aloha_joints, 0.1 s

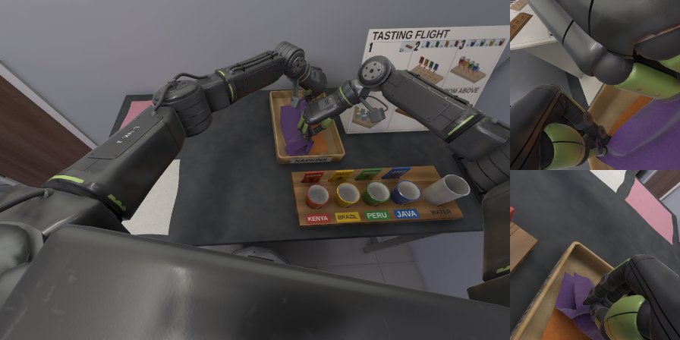R joints 75 33 -80 76 110 -71 -66, 507 -94 64, 1 -1 -100, -21 98 -1, 0, tips 14 55 118, 21 58 126, 3 57 125, -13 53 122, -28 54 109. L joints 76 0 -77 43 75 -44 -46, 676 -73 71, 44 10 -89, -22 98 0, 0, tips 14 -44 125, 24 -50 125, 4 -50 127, -13 -47 121, -28 -49 109. Torso joints 436. Base. Head 10 60. Camera 91 10 538, 49 9 -87, 17 -98 0
[1.323, -0.008, -1.353, 0.756, 1.316, -0.762, -0.804, 0.00, 0.014, -0.044, 0.125, 0.024, -0.050, 0.125, 0.004, -0.050, 0.127, -0.013, -0.047, 0.121, -0.028, -0.049, 0.109, 1.301, 0.568, -1.388, 1.325, 1.912, -1.245, -1.151, 0.00, 0.014, 0.055, 0.118, 0.021, 0.058, 0.126, 0.003, 0.057, 0.125, -0.013, 0.053, 0.122, -0.028, 0.054, 0.109, 0.436, 0.000, 0.000, 0.000, 0.174, 1.048]

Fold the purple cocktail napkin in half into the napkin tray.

[1.321, -0.013, -1.351, 0.746, 1.317, -0.759, -0.812, 0.01, 0.017, -0.067, 0.116, 0.020, -0.037, 0.120, 0.004, -0.043, 0.123, -0.013, -0.047, 0.121, -0.028, -0.050, 0.109, 1.298, 0.570, -1.387, 1.321, 1.913, -1.247, -1.159, 0.00, 0.020, 0.075, 0.105, 0.020, 0.036, 0.116, 0.004, 0.048, 0.120, -0.013, 0.052, 0.122, -0.028, 0.055, 0.109, 0.436, 0.000, 0.000, 0.000, 0.173, 1.047]
